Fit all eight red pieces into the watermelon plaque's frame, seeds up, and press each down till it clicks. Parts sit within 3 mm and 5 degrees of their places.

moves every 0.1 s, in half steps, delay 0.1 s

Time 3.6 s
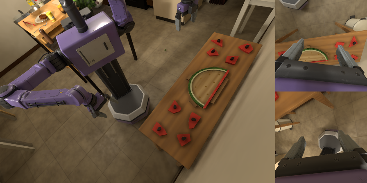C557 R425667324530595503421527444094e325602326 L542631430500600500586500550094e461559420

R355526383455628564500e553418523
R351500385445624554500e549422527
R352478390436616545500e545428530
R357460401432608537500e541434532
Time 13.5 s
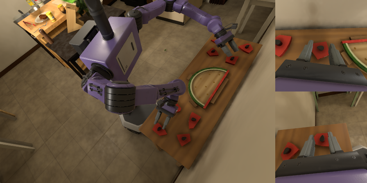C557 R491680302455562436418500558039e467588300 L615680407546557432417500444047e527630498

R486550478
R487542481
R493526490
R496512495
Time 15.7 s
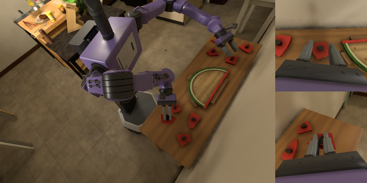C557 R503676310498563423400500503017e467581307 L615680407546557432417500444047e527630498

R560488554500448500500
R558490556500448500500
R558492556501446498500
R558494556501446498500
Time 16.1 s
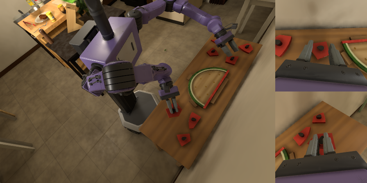C557 R513674318520563425403499474017e468578312 L615680407546557432417500444047e527630498

R558494556501446498500
R559496559500448500500
R559496559500448500500
R558498560500448500500
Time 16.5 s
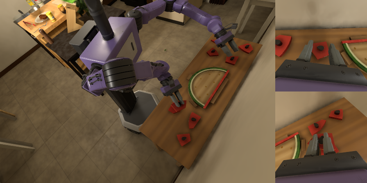C557 R522673327541563434415500447017e469578314 L615680407546557432417500444047e527630498

R556500559500446500500
R555502561501446498500e503502502
R555504561501446498500
R555504561501448498500
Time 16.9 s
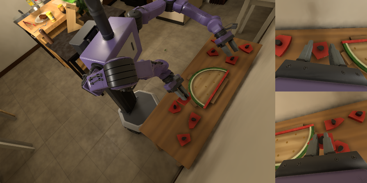C557 R531673337558563449434500425017e470578315 L615680407546557432417500444047e527630498

R555506561500448500500
R555508561500448500500
R552510561500446500500
R552512561502446501500
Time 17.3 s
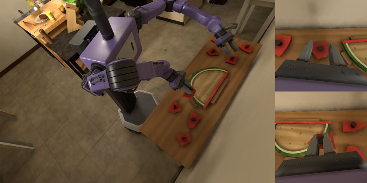C557 R540674347570563467458500409017e471580314 L615680407546557432417500444047e527630498

R550514560503446500500
R549520559503448500500e513530482
R546524557501448498500
R534528546500452500500
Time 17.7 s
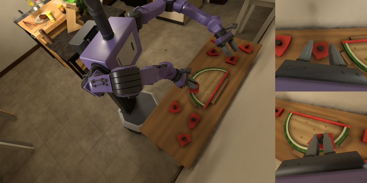C557 R548677357577563489486500401017e473584312 L615680407546557432417500444047e527630498

R523528533500458500500
R512522518500472500500
hold
hold
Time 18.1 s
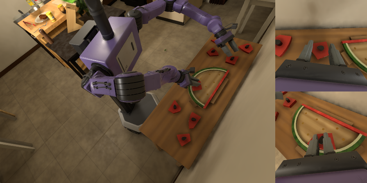C557 R552681362577563505507500400017e474589309 L615680407546557432417500444047e527630498

hold
hold
R500504500 L505520489
R500510500 L511540481500502500500
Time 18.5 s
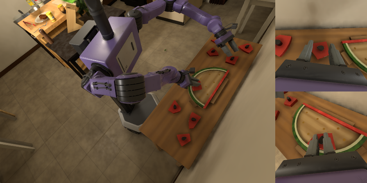C557 R552681362577563506508500400017e475589308 L615680407546557432417500444047e527630498

R502514501500498500500 L512548476
R503516500 L513542482
R500514500
R498512499 L503510495498500499460
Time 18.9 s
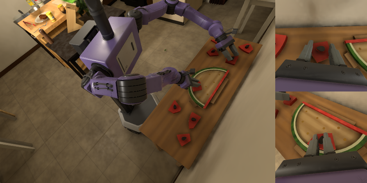C557 R553684362577563507509500400017e475591308 L617687404545557431416500445047e529632494

R497508500 L498504499498500499460
R497508500 L498502499500500500474
hold
hold
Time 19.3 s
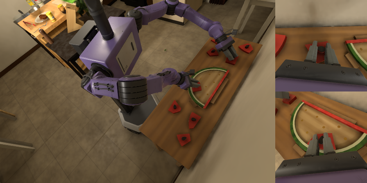C557 R552685362577563507509500400017e476592308 L617688404546556431417500445025e530633494

R500502500
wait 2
R500510500 L495486497500508500500
R500520500 L490470490500516500500
R501528498 L479454481500524500500
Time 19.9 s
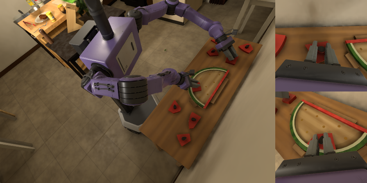C557 R552685362577563507509500400017e476593308 L616687404545557431416500446024e530633493

R503534500 L469450471500526500500
R503534500 L461456462500528500500
R503528500501500506500 L456462454500528500500
R501516498 L451472451499528502500
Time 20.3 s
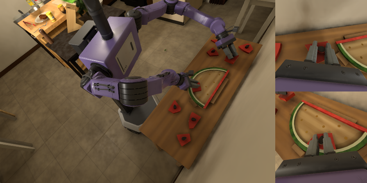C557 R552686362579561507509500400017e477594308 L612680400536556426410500457024e530632494

R500502500 L449478447499526502500
R500498500 L448482446499526502500
R500496500501500506523 L445484446500526500500
R500494500 L440486446500528500500
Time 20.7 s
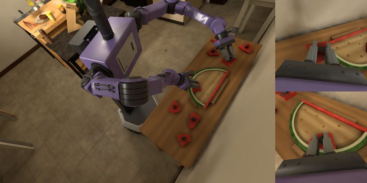C557 R552686362578563507509500400017e476594308 L604676392524556421404500471024e530631493

R498492499502502501500 L439488447500528500500
R498484496500516500500e502482521 L439492447500528500500
R496478492500532500500e506474536 L439494447500526500500
R492470487498544499500e508468547 L441498448500526500500
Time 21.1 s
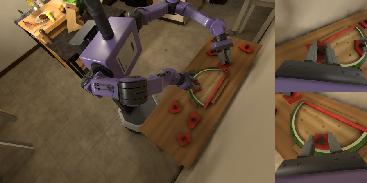C557 R552685362577563506507501400040e476593308 L594674384512556418401500485024e532631491

R487466481498550499500e505468548 L438500449500526500500
R480468476500552497500e504470547 L438502449500526500500
R475470470500552497500 L439504447500526500500
R471474468498554499500 L439506447500526500500
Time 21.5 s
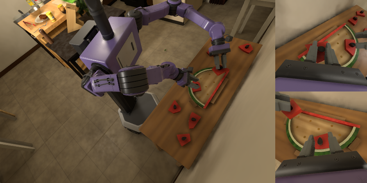C557 R551680360577563486482500402040e477588315 L585673376500556417400500500024e533632487

R468478465498554499500 L441508448500528500500
R465482466500554500500 L440510450499528502500
R464484465500554500500 L441514451499528502500
R462488463498554499500 L441520451500526500500
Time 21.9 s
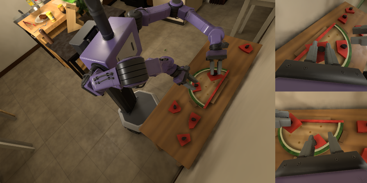C557 R546676355570562465455500411040e477584321 L575675367488556418401500515024e536633482

R461490462498552499500 L445526454500526500500
R459492464498552499500 L457530464500524500500
R461492465498552499500 L470530476500520500500
R460496467498554499500 L482522487
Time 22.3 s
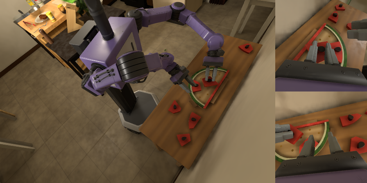C557 R540675349557562446431501427040e478583325 L566678360476556421404500529024e537636476

R457498467497554500500
R457500467497554500500e507502522 L496504499500502500500
R457500467499552502500
R457502467500552500500
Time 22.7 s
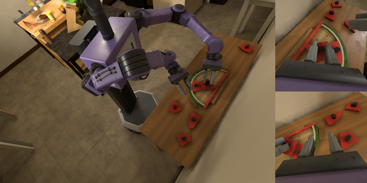C557 R533674343539561431413500450040e479584328 L564681359472556422406500534024e538637473

R456502469498552499500
R456506469498552499500
R456508472497552500500
R456510472499552502500
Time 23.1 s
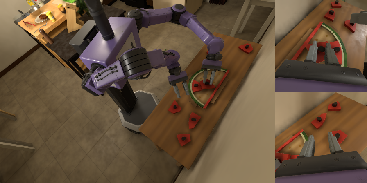C557 R527674338519561423403501477040e480585329 L564681359472556422406500534024e538637473

R458512473499554502500
R459516476500554500500
R463520479498552499500
R470522484497548500500
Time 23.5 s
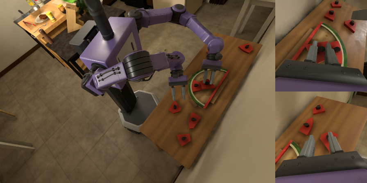C557 R520676334495560420400500506040e482588329 L564681359472556422406500534024e538637473

R477522491499540502500
R488514496499528502500
hold
hold
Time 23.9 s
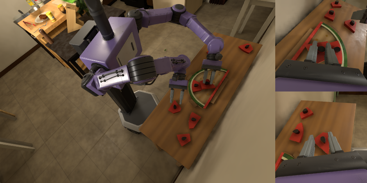C557 R516679332476560423404500529040e484593328 L564681359472556422406500534024e538637473

hold
hold
R495522489500498500500 L503504500
R492542480 L504508501
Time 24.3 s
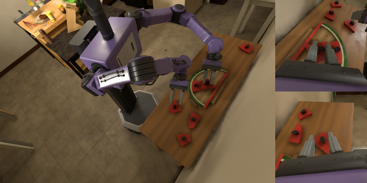C557 R516680332474559424405500532040e484593328 L564681359472556422406500534024e538637473

R490552476500496500500 L503512500
R492544480 L500512500
L498512499
R496512495501498498460 L497512500
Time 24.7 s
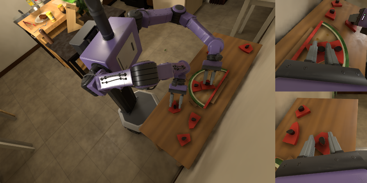C557 R514687329475559423405500530040e485597326 L564683359472556422406500534024e538638473

L498512499
L498512499
R501500498500500500500
hold
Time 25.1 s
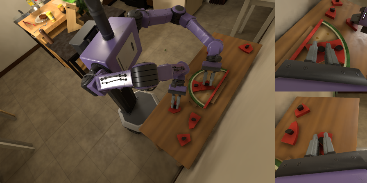C557 R514688328476560423404500530017e485598325 L564685359472556422406500534024e538639473

hold
hold
R504490501500484500500 L501510498
R510482500500468500500 L501520498
R518470503500456500500 L501528498
